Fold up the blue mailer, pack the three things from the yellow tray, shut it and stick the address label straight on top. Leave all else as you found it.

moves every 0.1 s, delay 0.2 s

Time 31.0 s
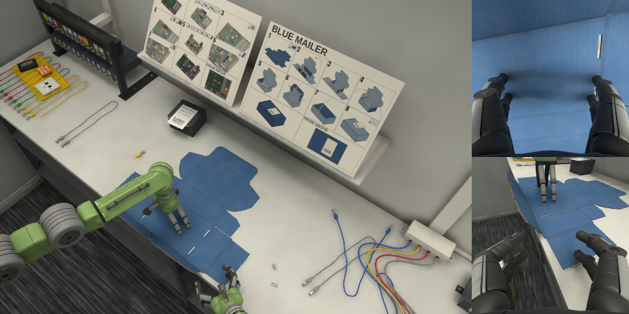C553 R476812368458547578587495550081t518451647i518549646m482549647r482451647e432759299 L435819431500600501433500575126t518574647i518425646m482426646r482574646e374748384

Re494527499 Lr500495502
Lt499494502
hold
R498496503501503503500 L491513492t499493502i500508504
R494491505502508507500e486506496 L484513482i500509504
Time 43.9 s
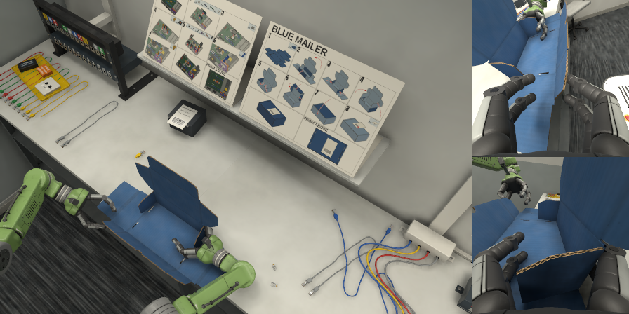C553 R451814411425517564563488577082t518451647i518549647m482549646r482451647e446771326 L382810424582551474452536420048t518532646i518468646m482468647r482532647e323761366

Ri500493500 L522494521499502501500
L525494513499502502500
L527494505499503503500t500498500
L527494495498504503500
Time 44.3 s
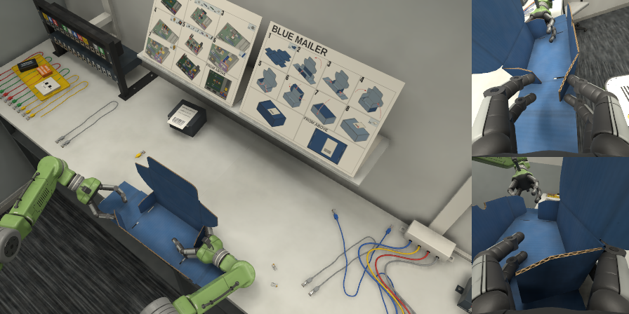C553 R451814411425517564563488577081t518451647i518549647m482549646r482451647e446771326 L392806432580552470448534422050t518534647i518468646m482468647r482532647e326759376

L524495487498504503500t500497500
L520497480498506504500
L515499475497507506500
L511503473496508506500
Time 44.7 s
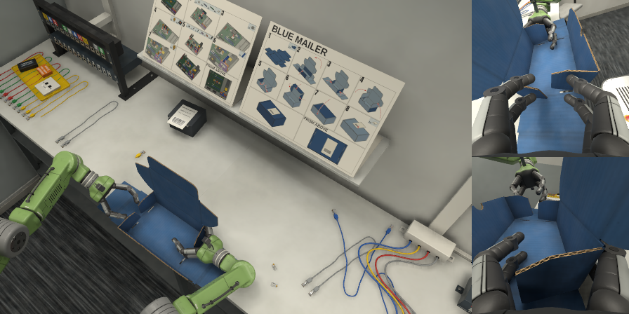C553 R451814411425517564563488577081t518451647i518549647m482549646r482451647e446771326 L402804428575555464441530425048t518532647i518468646m482468647r482532647e331757380

L508508473496508505500
Ri500494500 L506511474497508505500
L503512477497506505500t500501500
L501508487498504503500
